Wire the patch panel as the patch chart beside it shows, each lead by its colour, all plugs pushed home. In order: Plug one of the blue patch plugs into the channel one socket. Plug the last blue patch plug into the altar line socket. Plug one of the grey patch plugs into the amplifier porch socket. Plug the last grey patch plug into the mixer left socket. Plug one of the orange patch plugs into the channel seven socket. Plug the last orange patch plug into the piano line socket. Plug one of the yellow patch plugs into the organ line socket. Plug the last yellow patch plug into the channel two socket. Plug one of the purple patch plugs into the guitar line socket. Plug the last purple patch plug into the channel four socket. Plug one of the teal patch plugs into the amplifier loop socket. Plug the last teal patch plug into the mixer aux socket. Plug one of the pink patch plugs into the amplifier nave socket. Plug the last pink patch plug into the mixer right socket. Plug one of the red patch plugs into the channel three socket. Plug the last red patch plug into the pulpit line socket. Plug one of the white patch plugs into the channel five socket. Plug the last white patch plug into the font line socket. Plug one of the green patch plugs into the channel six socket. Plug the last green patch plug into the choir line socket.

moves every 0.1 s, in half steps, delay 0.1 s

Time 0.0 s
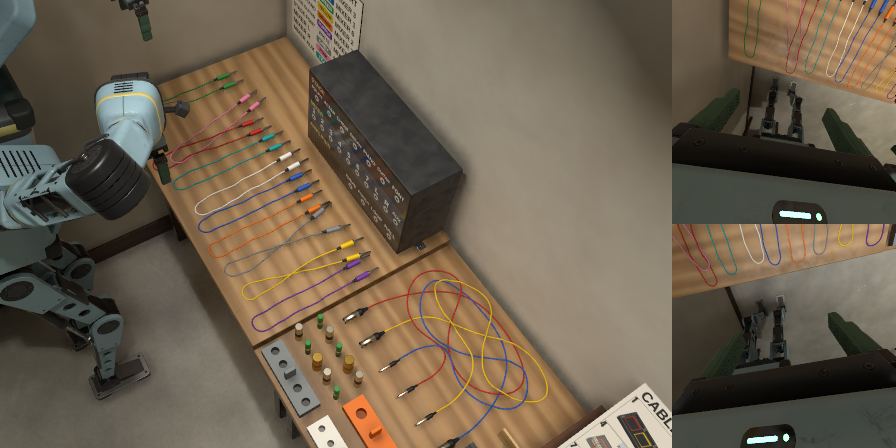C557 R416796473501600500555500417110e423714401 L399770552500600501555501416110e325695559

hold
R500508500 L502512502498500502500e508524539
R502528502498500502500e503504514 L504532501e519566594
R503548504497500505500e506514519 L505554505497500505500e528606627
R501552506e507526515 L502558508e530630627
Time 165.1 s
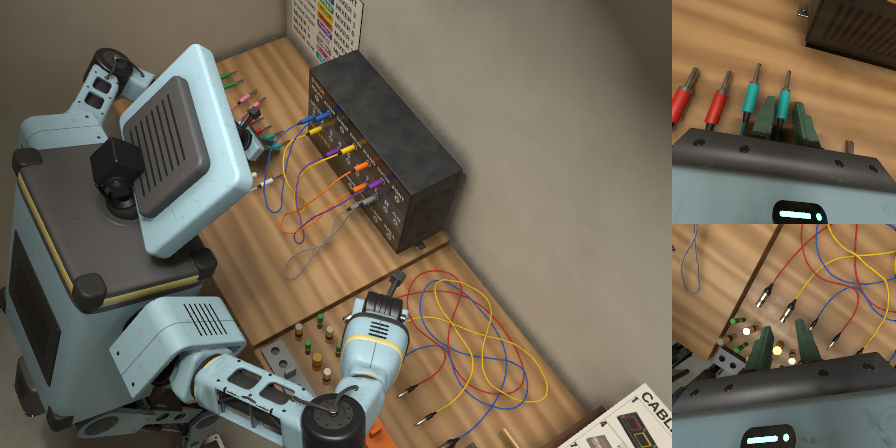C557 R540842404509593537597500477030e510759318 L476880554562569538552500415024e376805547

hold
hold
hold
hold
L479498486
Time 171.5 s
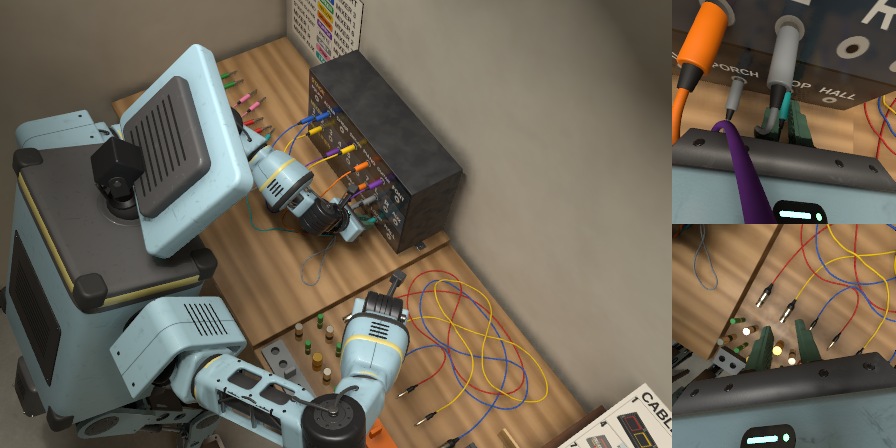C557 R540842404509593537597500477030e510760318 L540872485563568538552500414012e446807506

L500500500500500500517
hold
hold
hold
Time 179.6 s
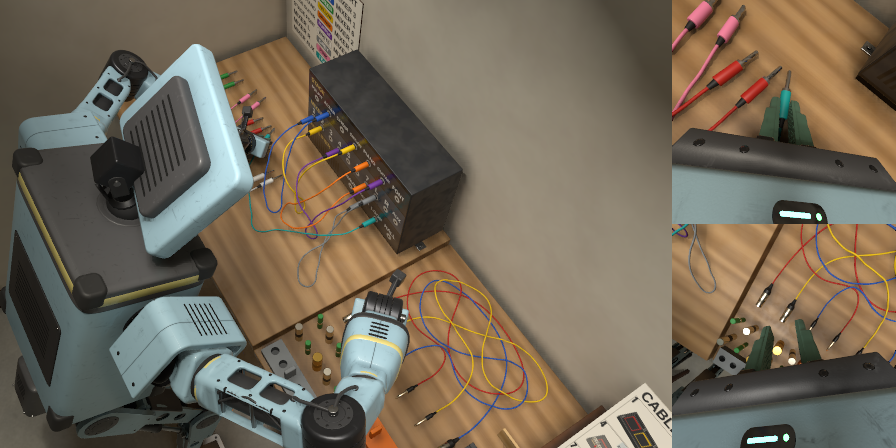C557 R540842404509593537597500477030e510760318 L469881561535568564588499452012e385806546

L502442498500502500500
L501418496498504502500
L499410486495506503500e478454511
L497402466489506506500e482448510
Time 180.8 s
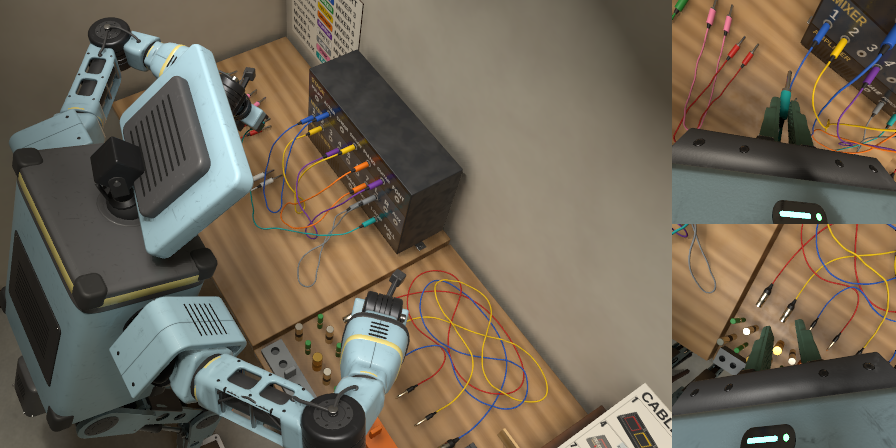C557 R540842404509593537597500477030e510760318 L467828527526591534580499440012e389780548

L542442394486512513500e596460472
L556454393489512508500e601470465
L565466395493512506500e603474457
L574476399496514503500e603476446
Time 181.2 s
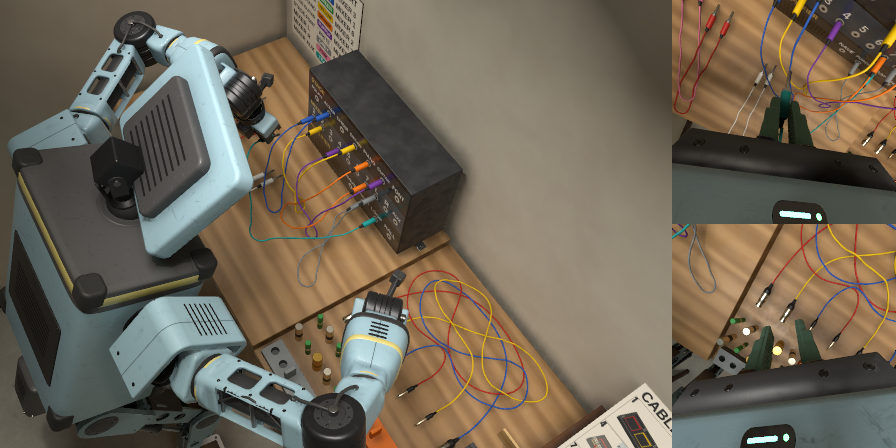C557 R540842404509593536597500477030e510759318 L477816505521595523574500433012e410772541

L578488403500514500500
L583494404501514496500
L585500405503514493500
L587504407505514493500
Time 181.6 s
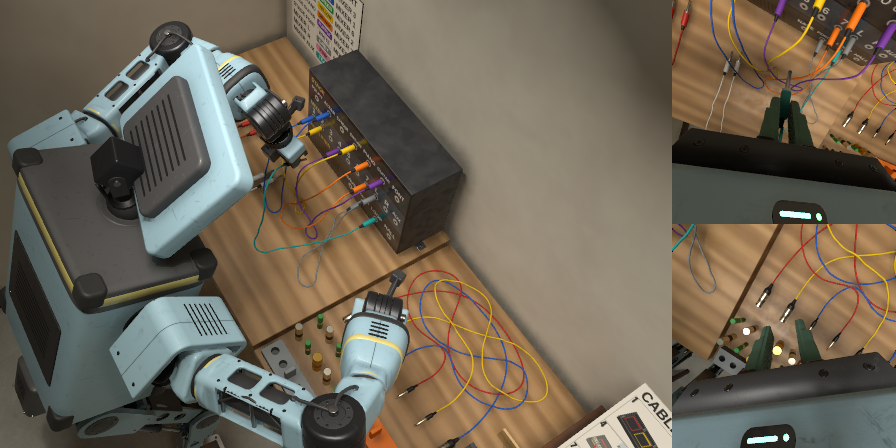C557 R540842404509593536597500477030e510759318 L494814484523595521567500426012e431770526

L587510407507514493500e575494416
L586520409508514488500
L583532414511514484500
L569560427516512476500
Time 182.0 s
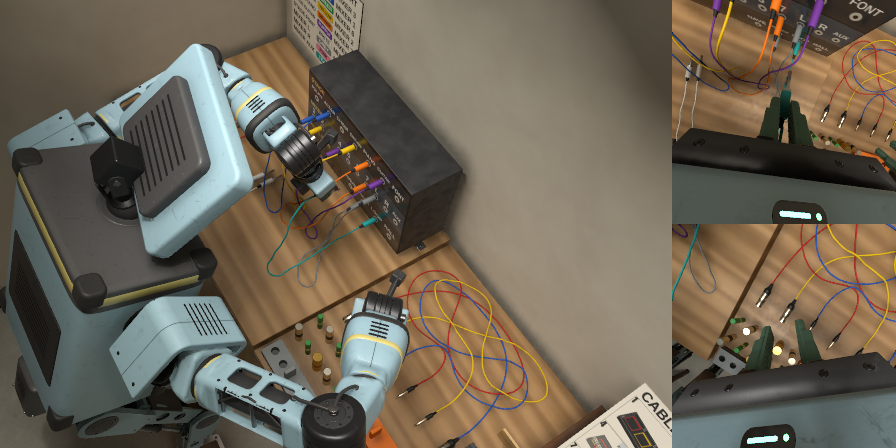C557 R540842404509593536597500477030e510759318 L512817464531592523559501420012e447771508

L556582442520508469500e535534442
L534604467523506463500e525544460
L518612490523504461500e516554476
L523596512518502468500e509554486
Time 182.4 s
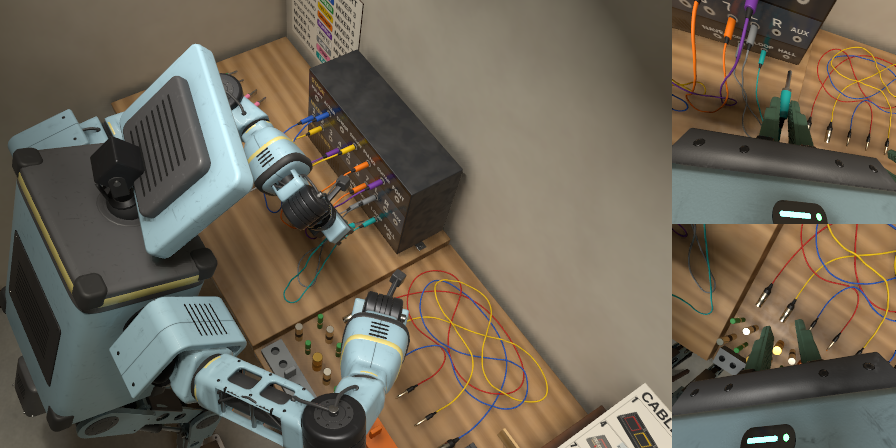C557 R540842404509593537597500477030e510760318 L523835453552578535555501417012e453780498

L540570527514502479500e506544489
L554544536508502488500e503530493
L559526537e501520496
L557514540e501512496
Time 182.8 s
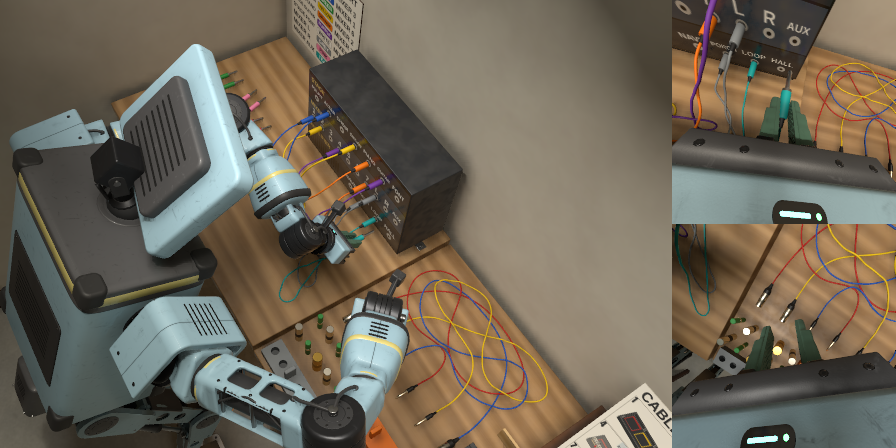C557 R540842404509593537597500477030e510760318 L532848459562567540554500416012e454787495

L548512535500502500500
L529508521
hold
hold
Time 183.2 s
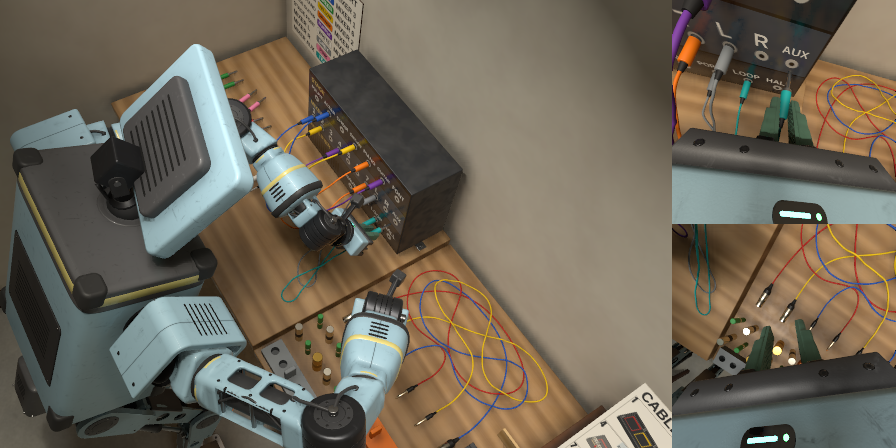C557 R540842404509593537597500477030e510760318 L540851464562567540554500416012e454789495

hold
L500500502
L503500504
L510500508
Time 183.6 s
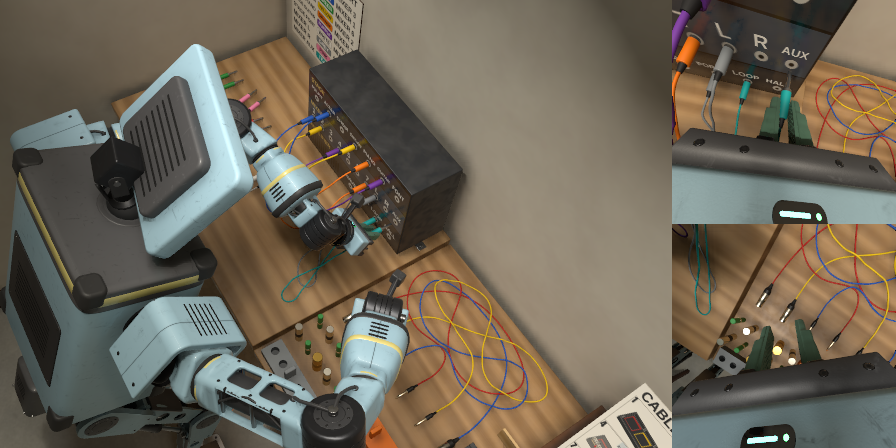C557 R540842404509593537597500477030e510760318 L540851464563567540554500416012e454789495

L515500511
L519500513
L521500512
L524498516
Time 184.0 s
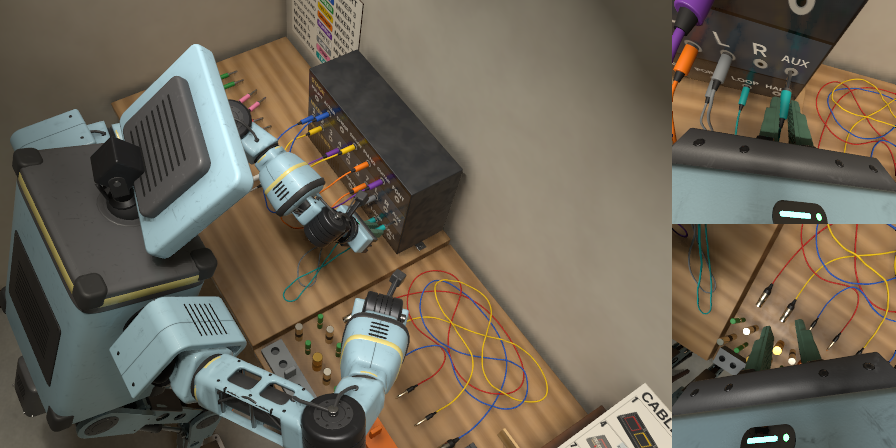C557 R540842404509593537597500477030e510760318 L543851466562567539554500416012e454790494

L524498518
L527500521
L527500521
L529500523
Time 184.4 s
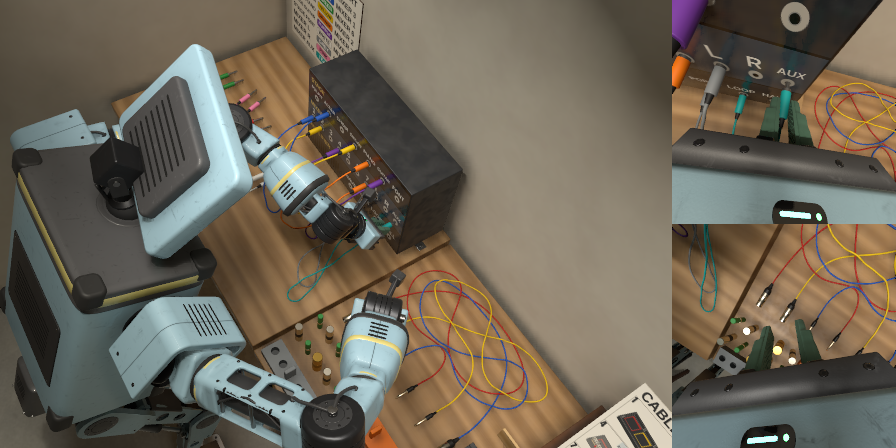C557 R540841404509593537597500477030e510760318 L547851468562568539553500415012e455791493

L525500522e504498489
hold
L513498514
L508498509
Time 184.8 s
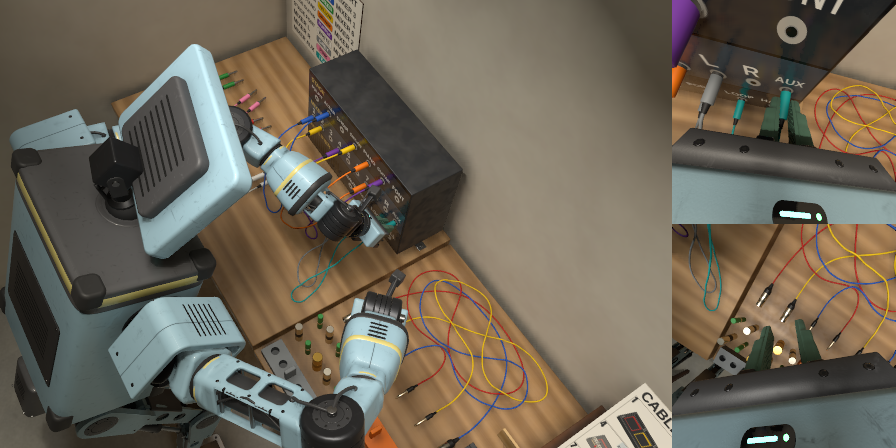C557 R540841404509593537597500477030e510759318 L549851469562569539553500415012e455791491

L501498506
hold
hold
L501498506
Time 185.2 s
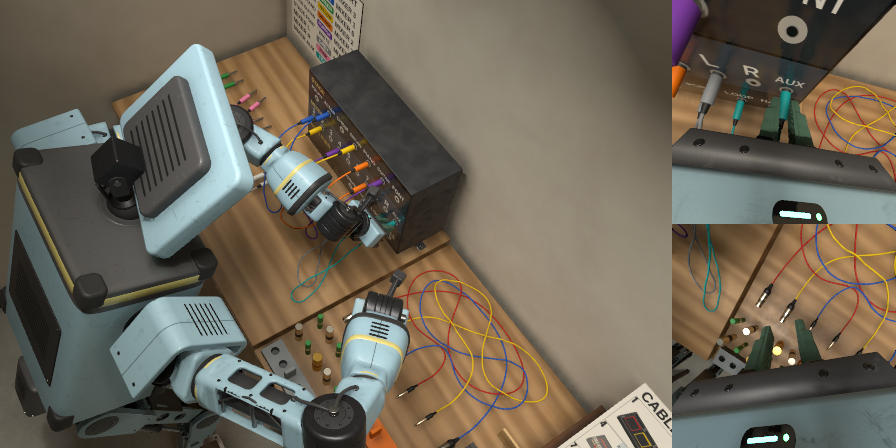C557 R540842404509593537597500477030e510760318 L549851469562568539553500415012e455791492

hold
L500500500500500500500
hold
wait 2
L500500500500500500517
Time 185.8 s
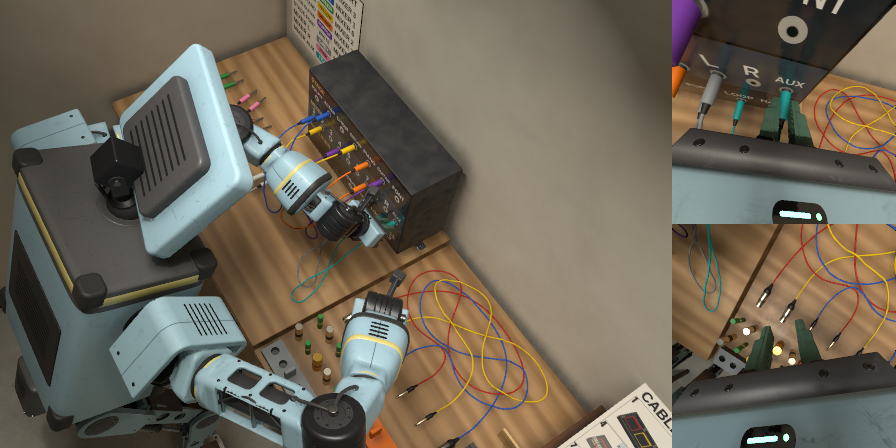C557 R540842404509593537597500477030e510760318 L549851469563568539553500415012e455791492

hold
hold
L500500500
hold
L487484495502498500500
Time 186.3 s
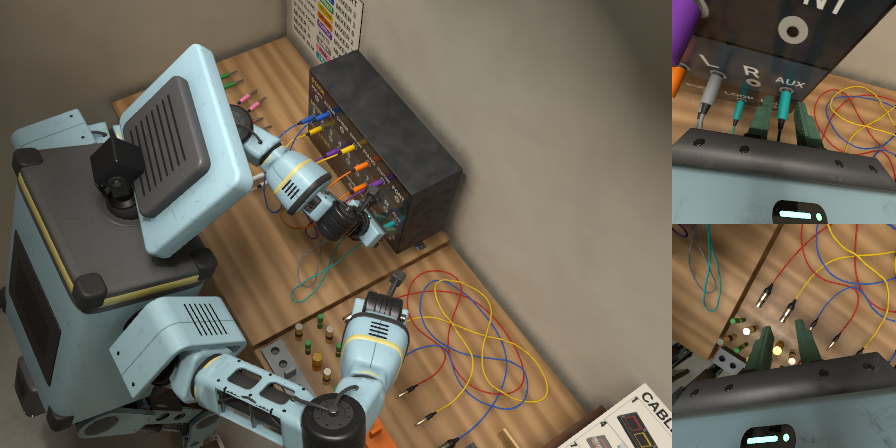C557 R540842404509593537597500477030e510760318 L549851469563568539553500415029e455791492

L469466486
L445454480497498505500
L421456483490496512500e484458544
L400464492486496521500e475456556
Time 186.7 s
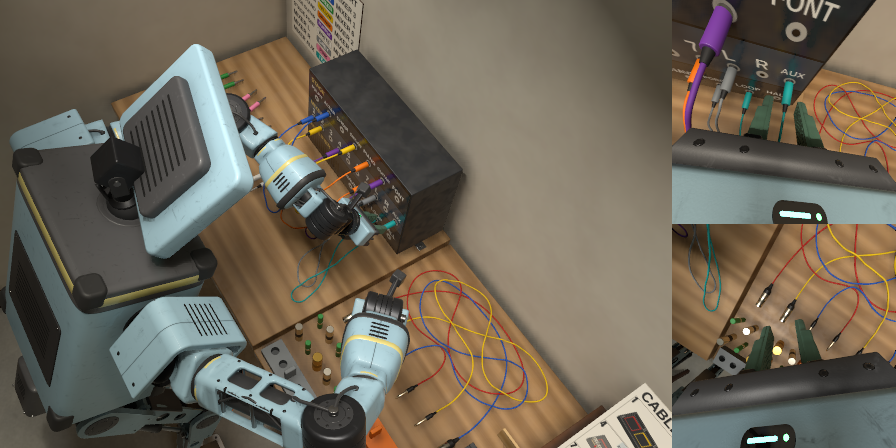C557 R540842404509593537597500477030e510760318 L538842466560571538554500416029e453784499

L386474501483496528500e466464566
L379480508480496531500e461474569
L378484512478496533500e457480568
L380484522480494531500
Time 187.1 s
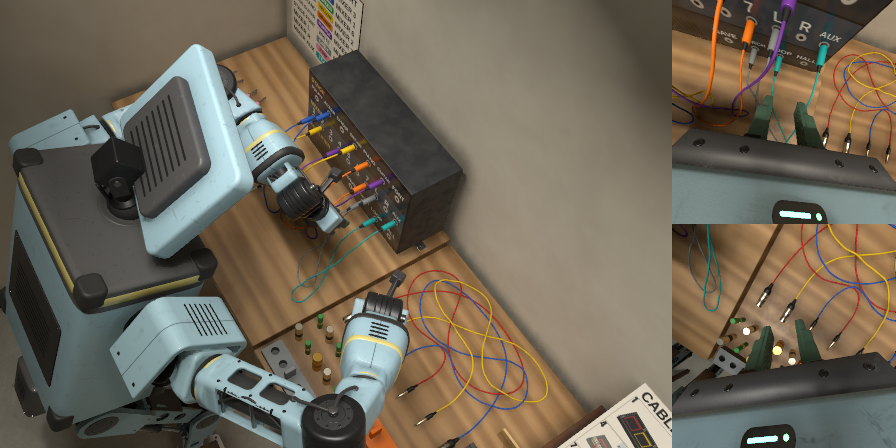C557 R540842404509593537597500477030e510760318 L513837467543586529556500417029e444778513

L382490532483494528500
L388496549484494524500
L393502565487494519500e420498577
L401508577491492514500e409500575
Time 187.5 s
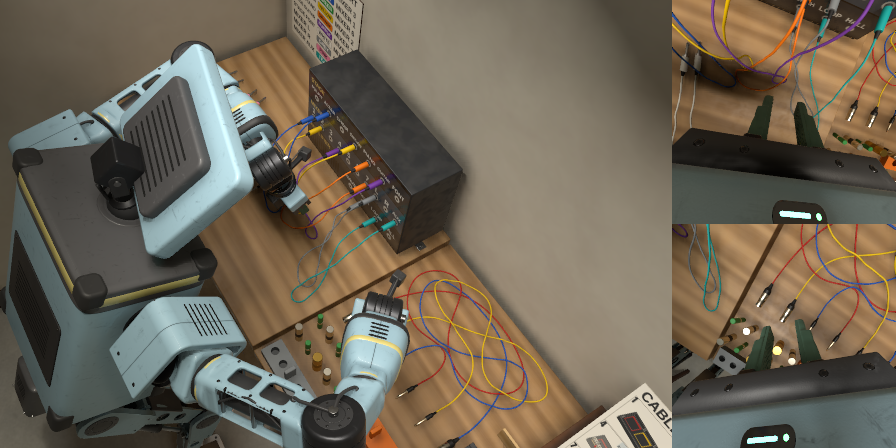C557 R540842404509593537597500477030e510760318 L489836477527594520560500420029e430777529

R500500500 L409512584492492512500e399506574
L417516592494494509500e391512567
L424520597497494507500e387514557
L431520602498492502500e385514546
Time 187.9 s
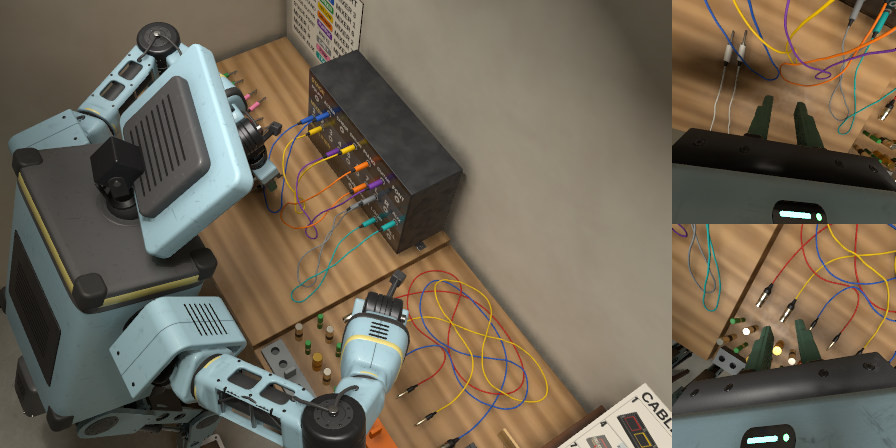C557 R540842404508593537597500477030e510760318 L473839494521596517563500422029e413778540

L433522603500492500500e381514536
L433524603500492502500e383516526
L435520603500494502500e383514515
L435522603500494500500e387514505
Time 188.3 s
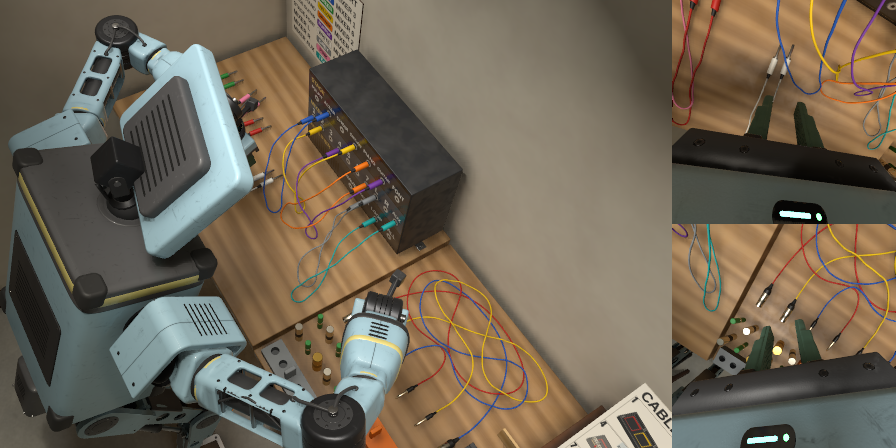C557 R540841404509593537597500477030e510759318 L457843519519596518567500426029e381782549

L435522603500492500500
L439520604502492500500
L442522606502494500500
L449522610504494497500
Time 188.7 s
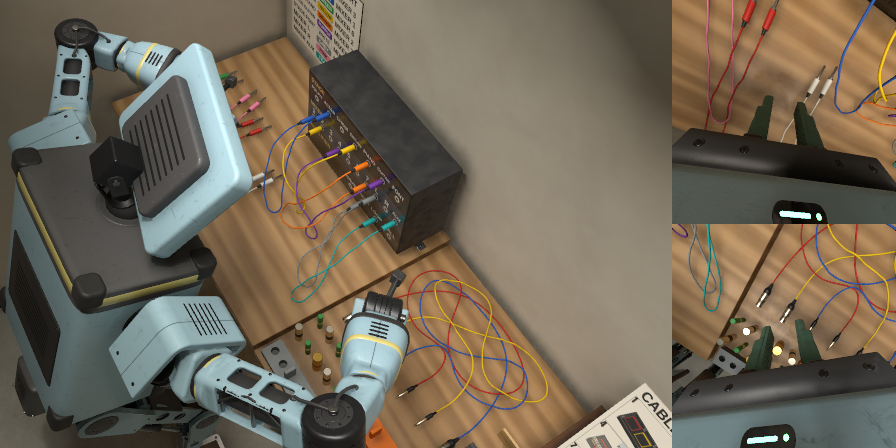C557 R540842404509593537597500477030e510759318 L444848541519596519571500429029e358785547

L458524615505494495500
L474526615509494492500
L495526617513494491500
L525526611518494486500
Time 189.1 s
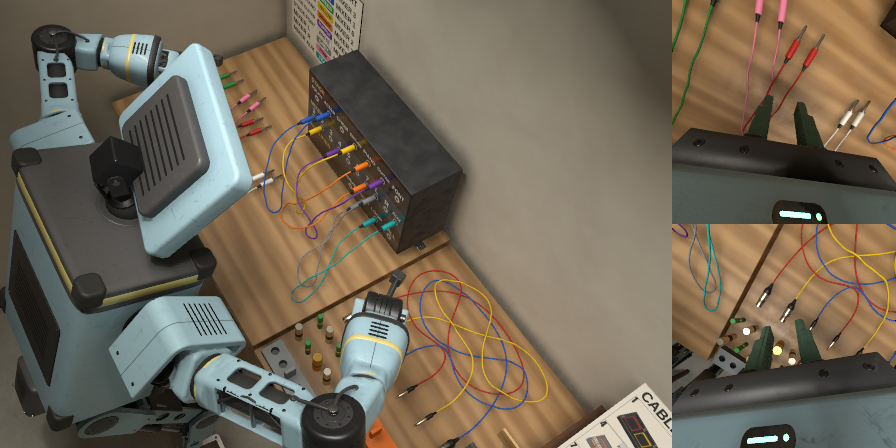C557 R540842404509593537597500477030e510759318 L438854566523594525574500433029e350787545

L552526604521496482500e541504512
L568526596523498481500
L577526589523498481500
L569540570517498484500
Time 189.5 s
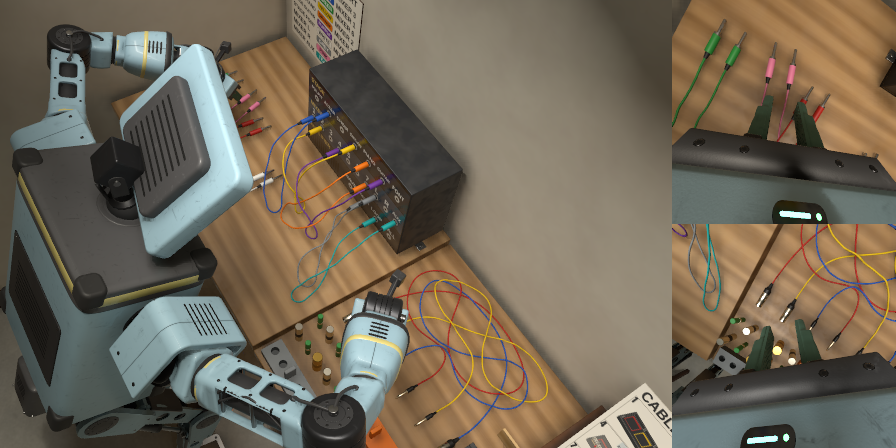C557 R540842404509593536597500477030e510760318 L449859585532587538575501434029e357788547

L553554551512498489500
L535562532507498494500
L522560518e545520501
L511540506502498498500
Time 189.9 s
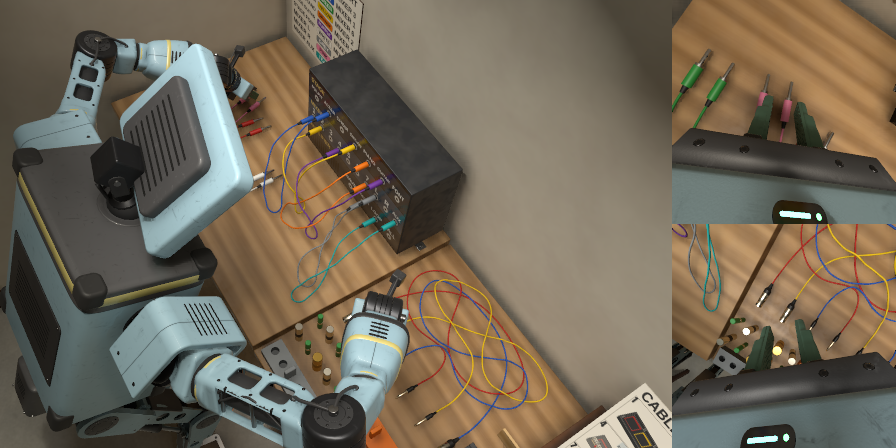C557 R540842404509593536597500477030e510759318 L458872596537582544576501436029e372794549

hold
L502502498
hold
L500500500500500500497
L501506496505500495500
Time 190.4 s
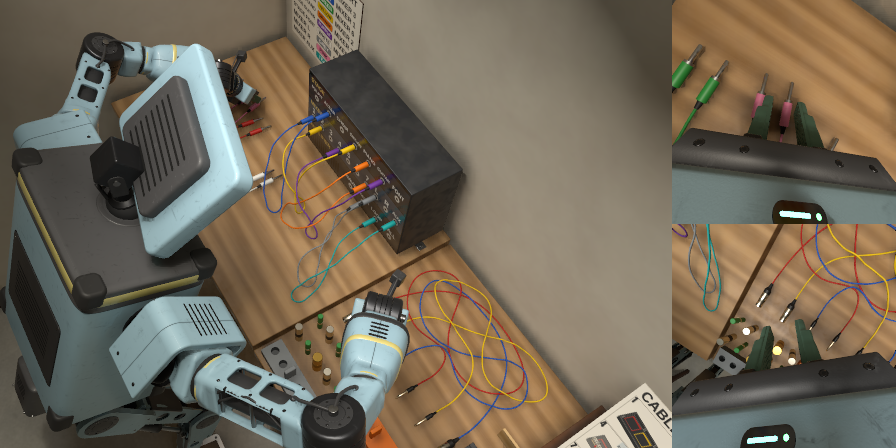C557 R540842404509593537597500477030e510759318 L459874596537581545577500436029e373795549

L500512490514500489496
L499514484519500484500
L501512484521500483500
L500508488514500489500
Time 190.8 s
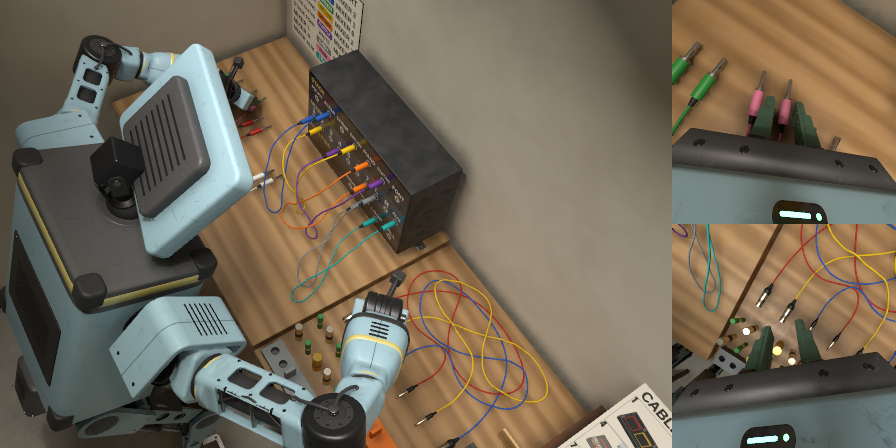C557 R540842404509593537597500477030e510759318 L459876593544573553577500436025e369799548

hold
hold
hold
L500504502500502498500
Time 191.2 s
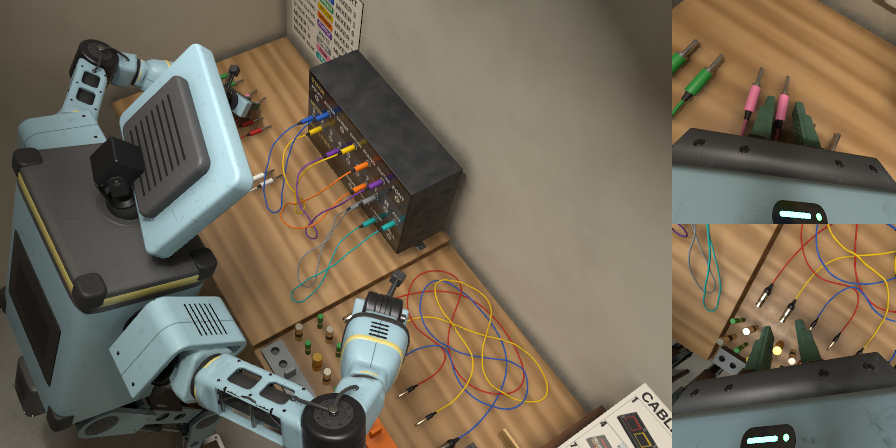C557 R540842404509593537597500477030e510759318 L459877592546569556577500436025e368799548

L500506502
L500510500502500498500
L500510500
L500512500500500500500
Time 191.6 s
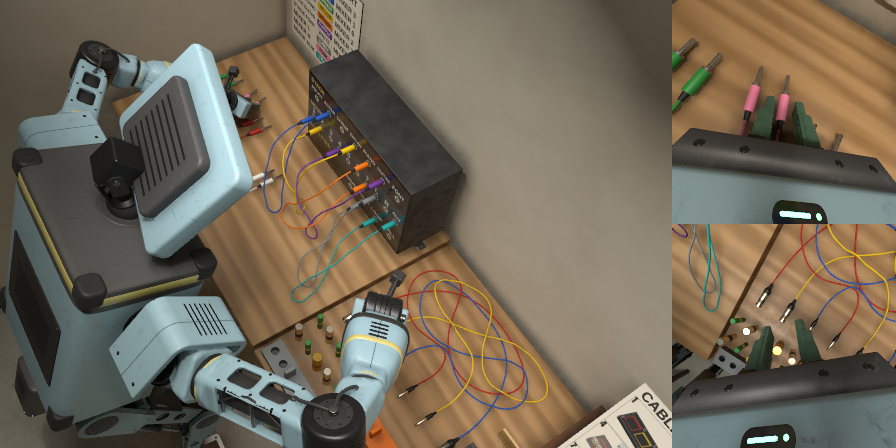C557 R540842404509593537597500477030e510759318 L459879592547568556577500436025e368800548

L500510500
L500512498
L498512500
L500512500
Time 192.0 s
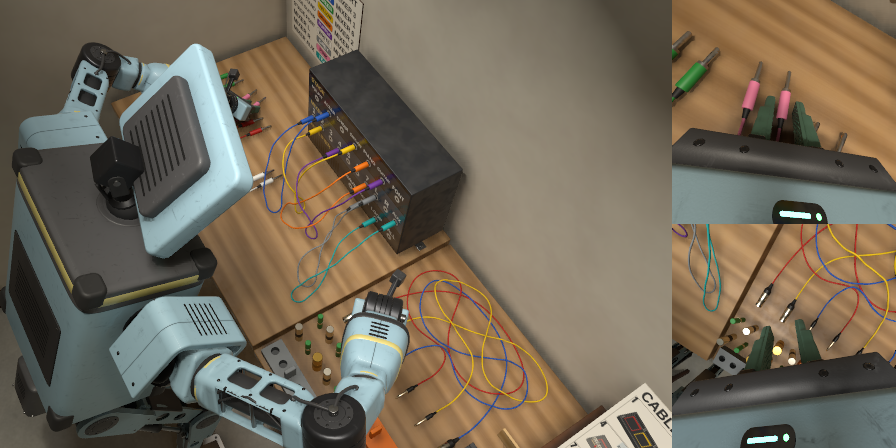C557 R540842404509593537597500477030e510759318 L459881592548568556577499436025e369802547

L500500500
hold
hold
hold
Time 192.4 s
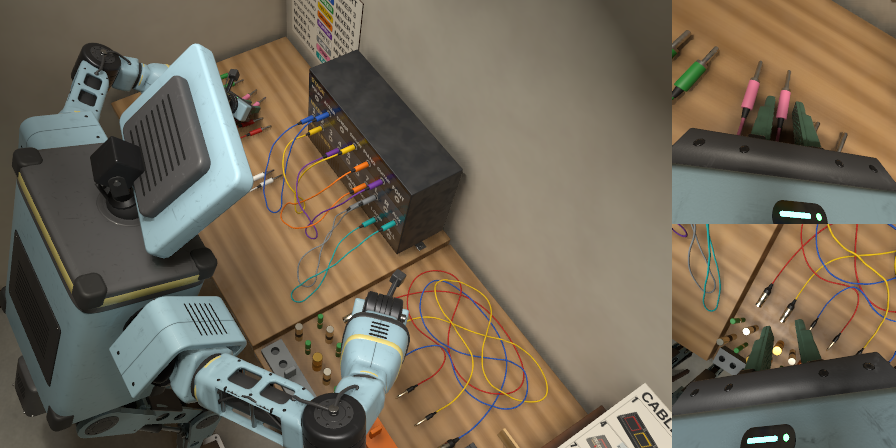C557 R540842404509593536597500477030e510759318 L459881592547568556577499436025e369802547

hold
hold
L500500502500500500476
hold
hold
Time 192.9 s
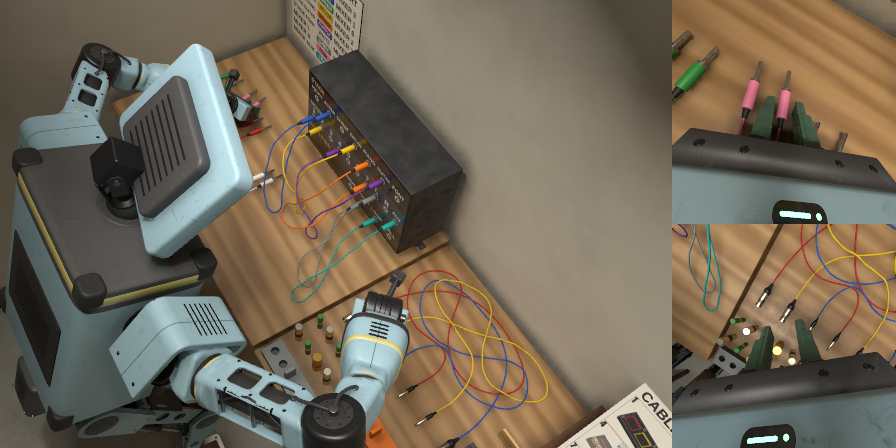C557 R540842404509593537597500477030e510759318 L459881593547568556577500436022e369802547

hold
hold
hold
L500472500500502500500
L500442498
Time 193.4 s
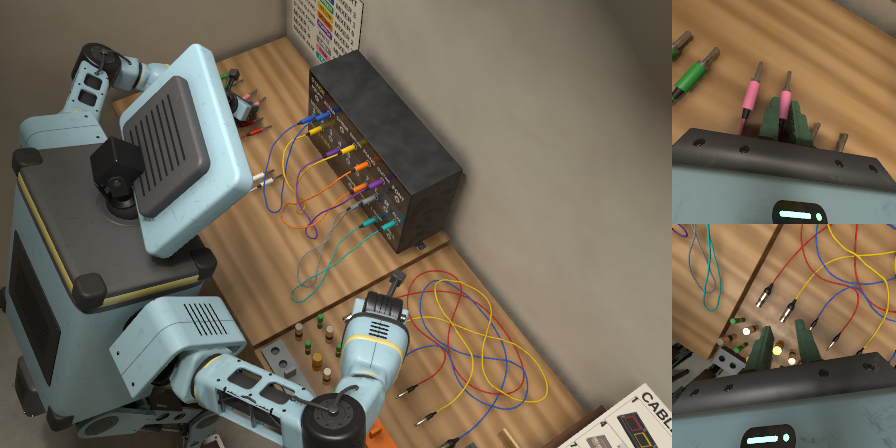C557 R540842404509593537597500477030e510759318 L459880593547568556577500436013e369802547

L492422489496502503500
L483420475493504506500
L461440447486506513500
L439468419478504521500
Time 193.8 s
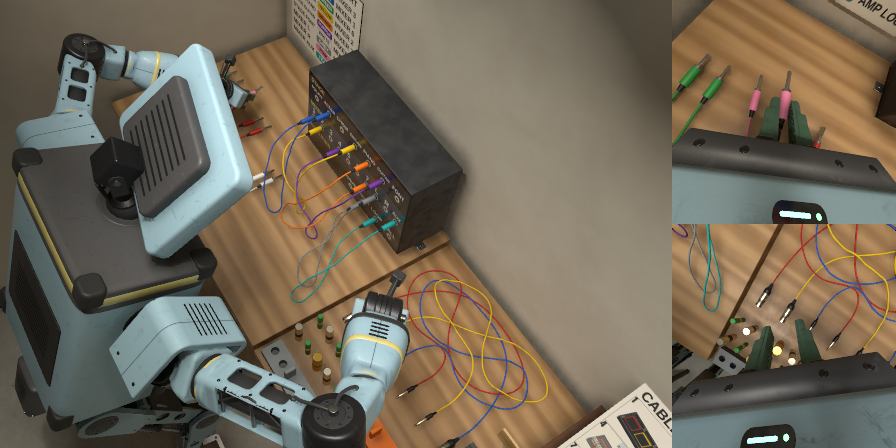C557 R540842404509593537597500477030e510759318 L456864589547571553575500434013e362795548

L427490402472504524500
L426500397472504524500
L433506391474504524500
L446506384474506524500
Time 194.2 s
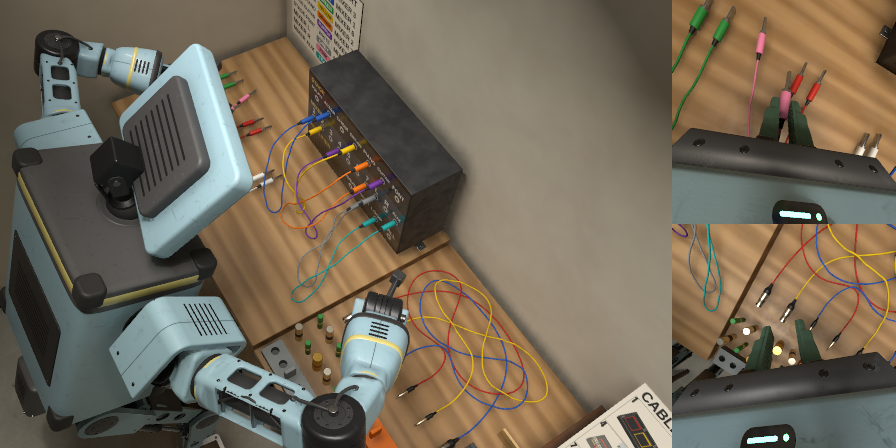C557 R540842404509593537597500477030e510759318 L441862568535586537573500431013e350790545

L465508378478508523500
L487508374482508520500e524498509
L509510374487508515500e548502517
L526510376490508510500e573506520
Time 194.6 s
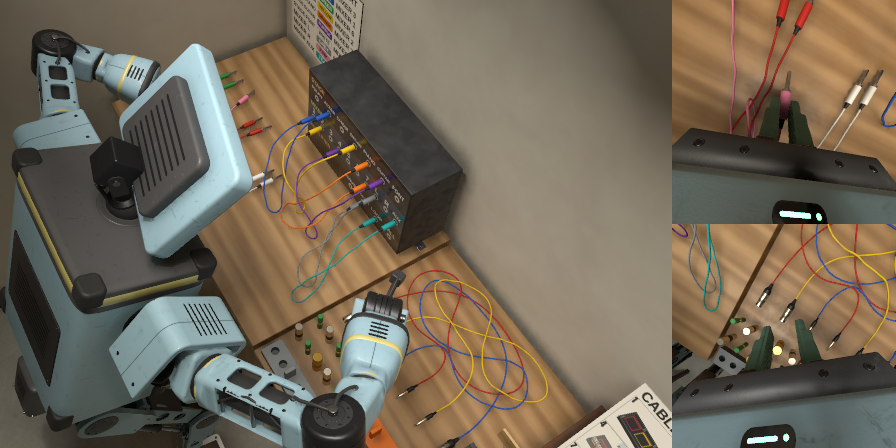C557 R540842404509593537597500477030e510759318 L435863542523595522569500427013e348790544

L539512382493510507500
L550508392497510505500
L552508402498508502500
L554508412498508498500e606518499
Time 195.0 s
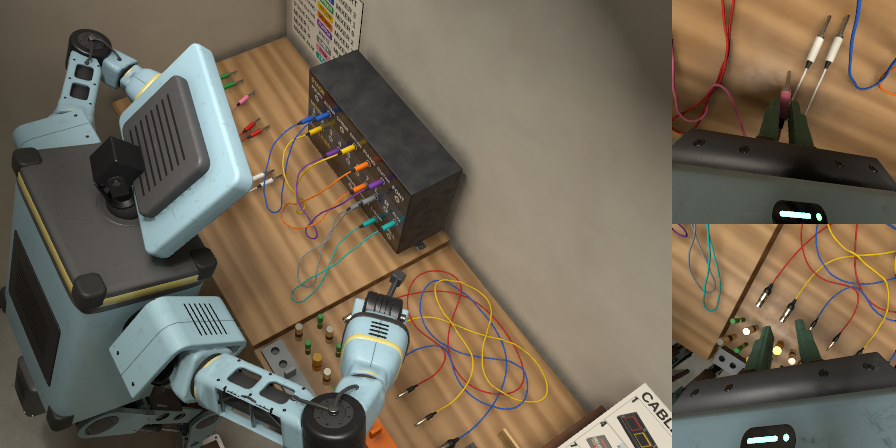C557 R540842404509593536597500477030e510759318 L445865515520597517563500423013e373794549

L564508412501510496500e616518491
L577506407505510493500e631524480
L588508411508510488500e632528467
L597508423511510484500e620528457
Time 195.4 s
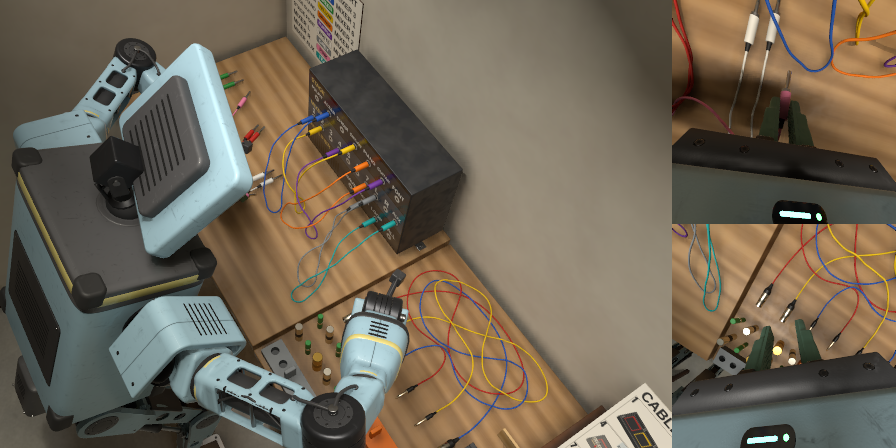C557 R540842404509593536597500477030e510759318 L459867498525595518558500419013e392797547

L607508454519508472500e597526456
L613506485525506460500e573524459
L613506516528504456500e549524468
L609502535526504458500e532524475
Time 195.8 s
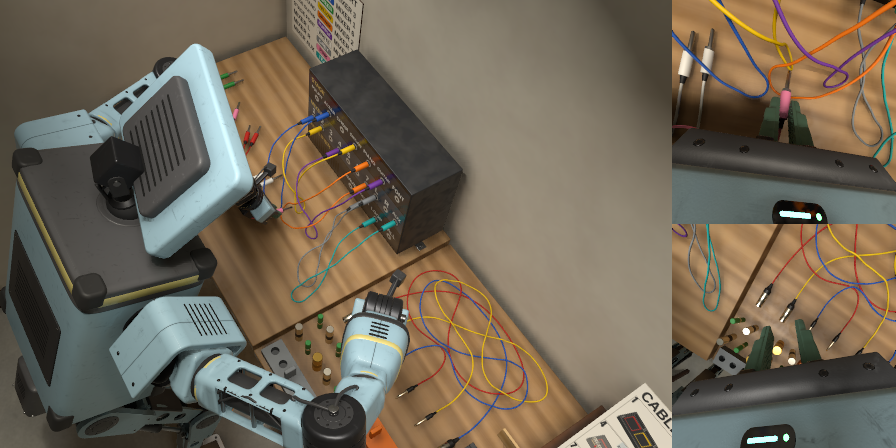C557 R540842404509593536597500477030e510759318 L485868491549581531554500416013e417804536

L594504542520504467500e521518482
L580508541512502479500e516510487
L569510541506502489500e514502489
L564512542
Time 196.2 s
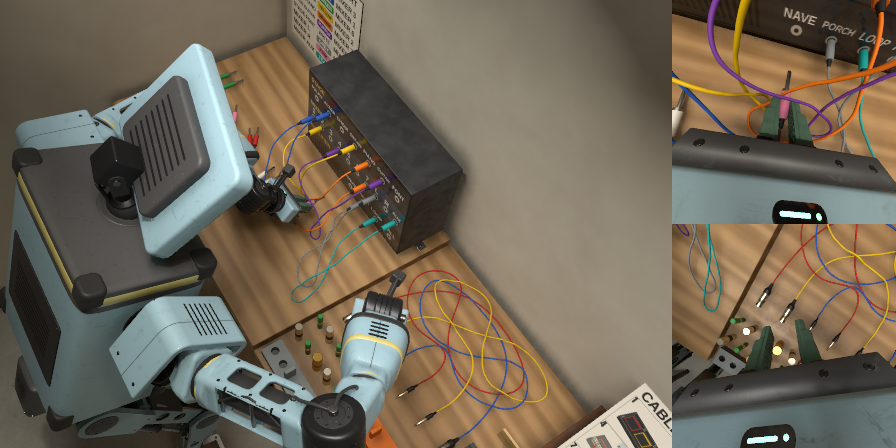C557 R540842404509593537597500477030e510759318 L504870499562568538553499415013e421806533

L559510541
L550508535
L528504519
L509500506
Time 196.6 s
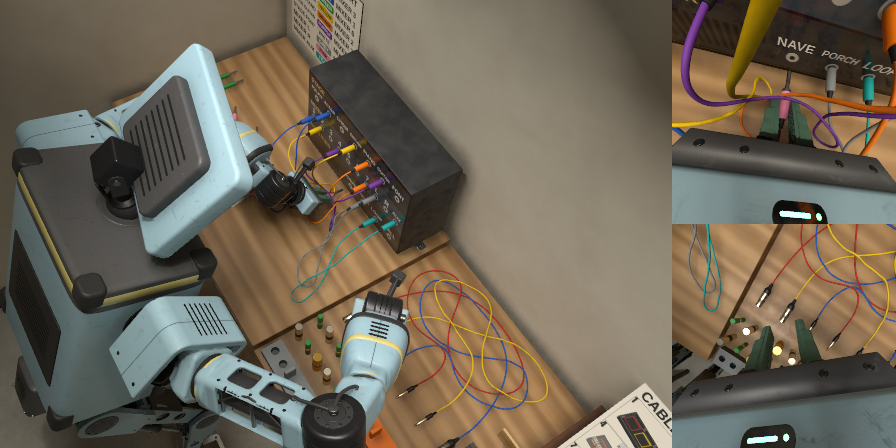C557 R540842404509593536597500477030e510759318 L514872506563568538552499415013e423807531

L500500502502500500500
hold
hold
hold
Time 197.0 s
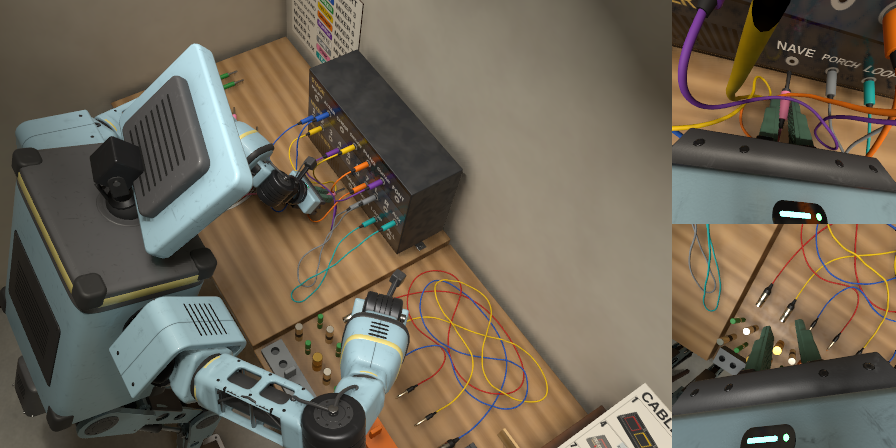C557 R540842404509593537597500477030e510759318 L514872506563568538552500415013e424807531

hold
hold
hold
hold
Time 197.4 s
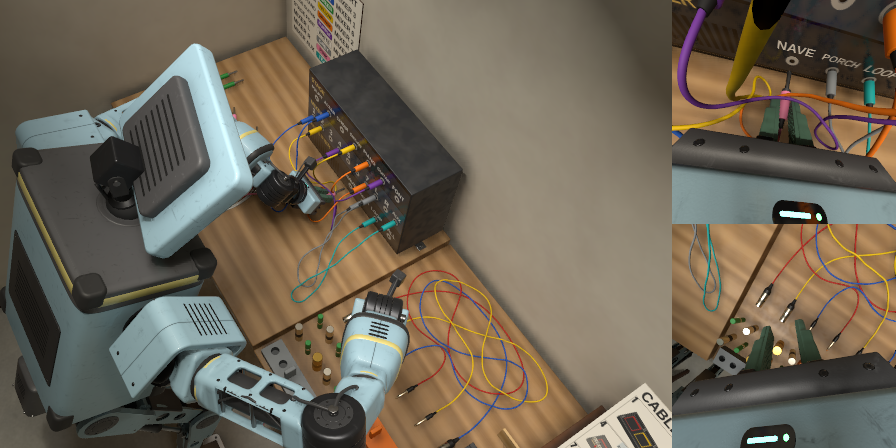C557 R540842404509593537597500477030e510759318 L514872506563568538552500415013e424807531

hold
hold
hold
hold
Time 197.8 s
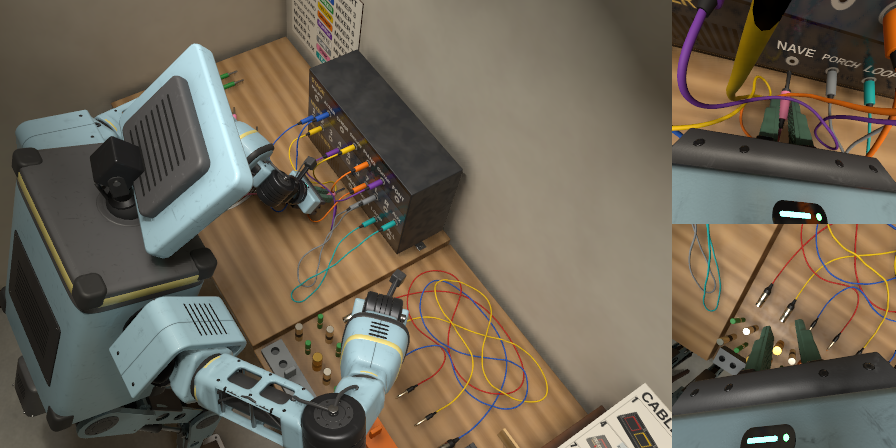C557 R540842404509593537597500477030e510759318 L514872506563568538552500415013e424807531

hold
L507500503500498500500
L513498505
L518498507500498500500e511494494
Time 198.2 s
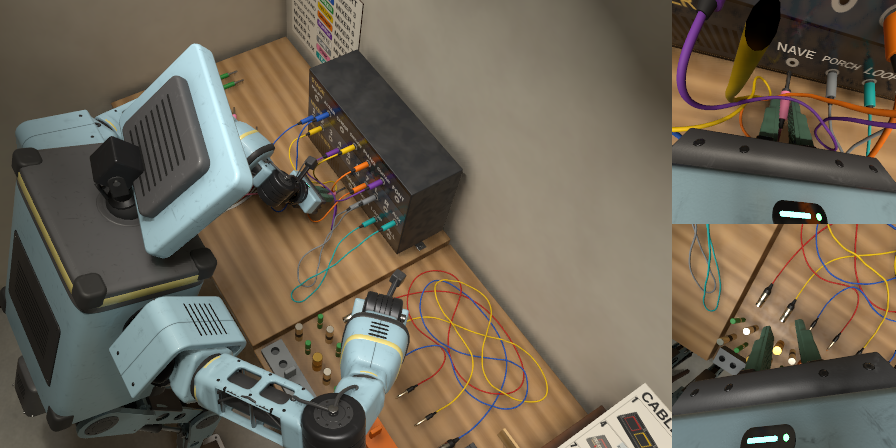C557 R540842404509593537597500477030e510759318 L515872507562568539553500415013e424807530

L518500511e511492494
L521500512
L523500514
L524500516
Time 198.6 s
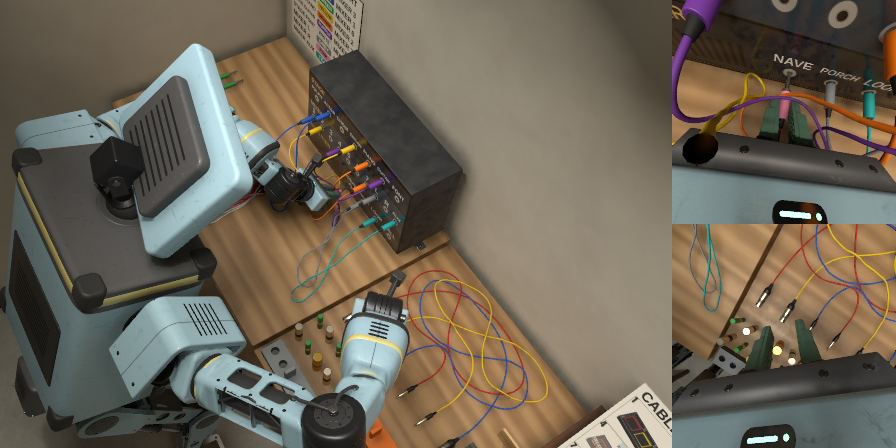C557 R540842404509593537597500477030e510759318 L519872509562568539553500415013e426806529

L524500516
L526500519
L528500519
L529500521
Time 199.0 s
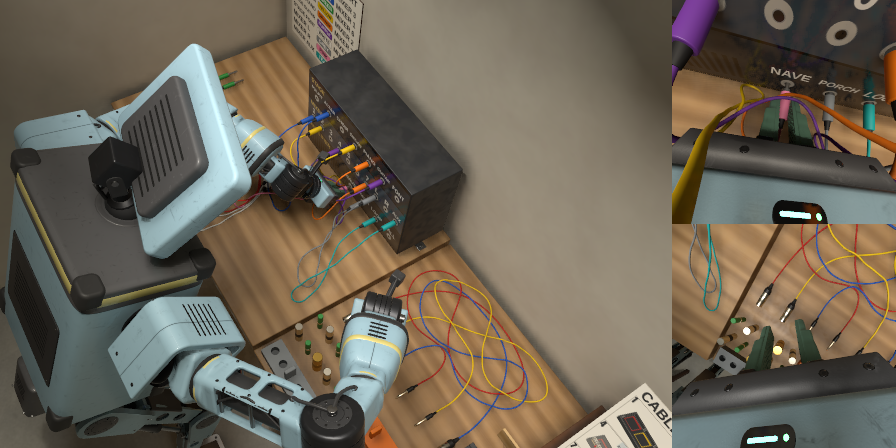C557 R540841404509593537597500477030e510759318 L522872511562569539553500415013e428806528

L526500517
L519500514
L517500513
L510500508
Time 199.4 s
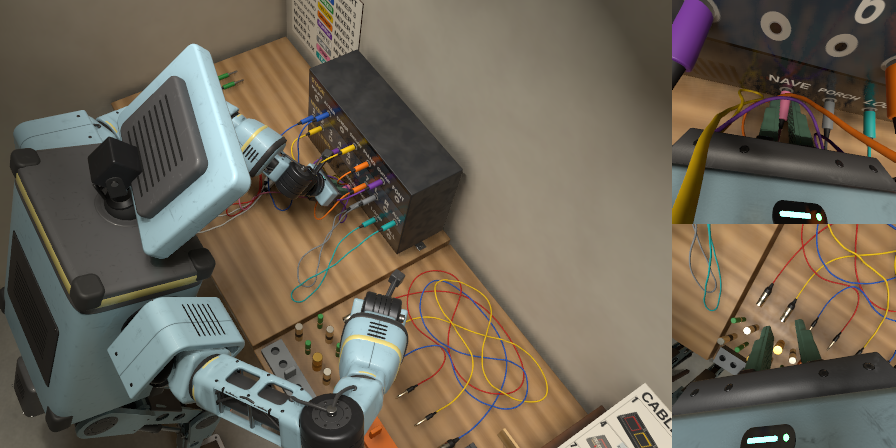C557 R539841404509593537597500477030e510759318 L524872512561569539553500415013e429806527

L505498505e500496502
L503498504
hold
hold
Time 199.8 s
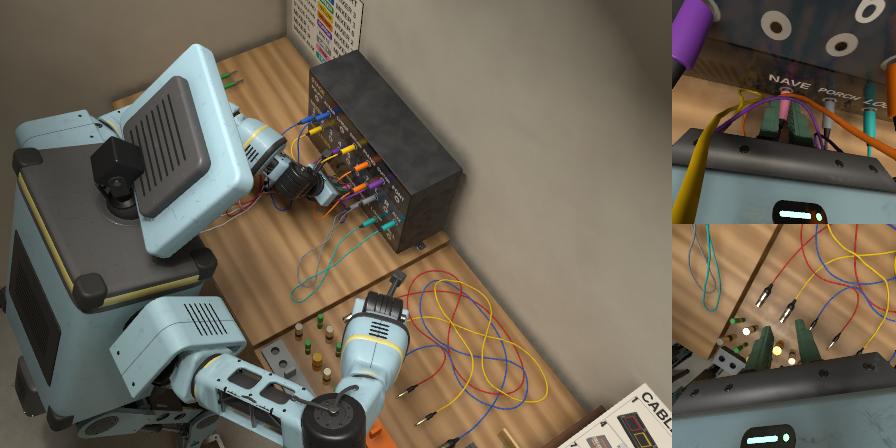C557 R540842404509593537597500477030e510759318 L524872512562569539553500415013e429805528

hold
L500500500500500500500
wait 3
L500500500500500500517
hold
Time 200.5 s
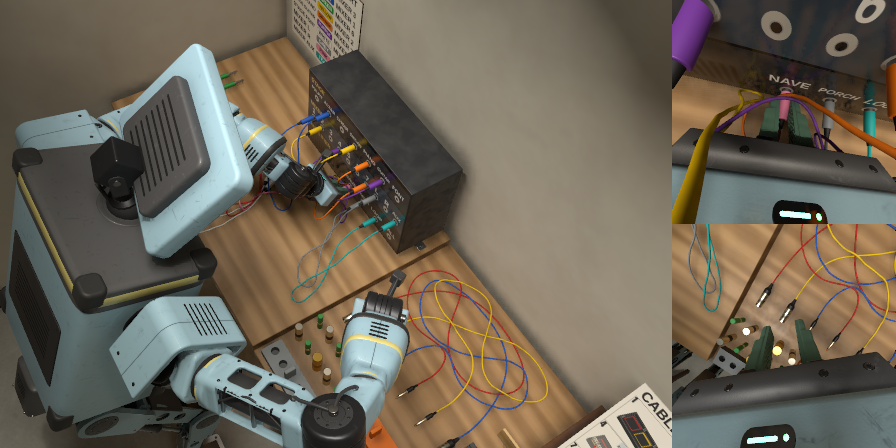C557 R540842404509593537597500477030e510759318 L524872512562569538553500415014e428805528

hold
hold
hold
L489486494502498498500
L470466484502496498500
